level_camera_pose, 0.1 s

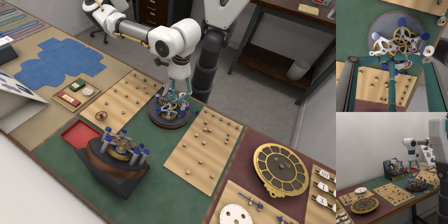R 73 582 507, 1 100 -1, 77 0 64, 9, tips 0 -12 197, 10 6 197, -8 4 197. Camera 1547, 6 79 61, 100 -8 0
R518645377501600499577500564009t500500500i500500500m500500500

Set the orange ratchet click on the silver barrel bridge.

R508645391501600500553500585020t500495502i504502502m494504502
